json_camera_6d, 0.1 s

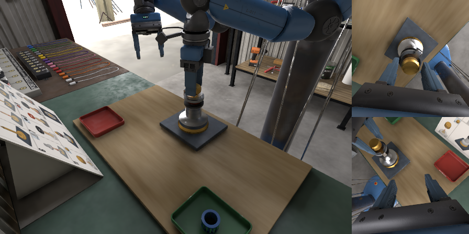R -85 -209 662, 13 99 4, -98 13 -13, 66. L 52 -88 576, 3 80 60, 36 -57 74, 53. Base. Camera 441, -3 -80 -60
{"right": {"position": [-0.085, -0.209, 0.662], "rotation": [0.133, 0.020, -0.991, -0.983, 0.132, -0.129], "gripper": 0.066}, "left": {"position": [0.052, -0.088, 0.576], "rotation": [-0.933, -0.193, 0.302, 0.358, -0.566, 0.742], "gripper": 0.053}, "base": [0.000, 0.000, 0.000]}

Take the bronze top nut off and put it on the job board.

{"right": {"position": [-0.085, -0.209, 0.662], "rotation": [0.133, 0.020, -0.991, -0.983, 0.132, -0.129], "gripper": 0.066}, "left": {"position": [0.052, -0.088, 0.576], "rotation": [-0.834, -0.311, 0.456, 0.551, -0.511, 0.659], "gripper": 0.054}, "base": [0.000, 0.000, 0.000]}
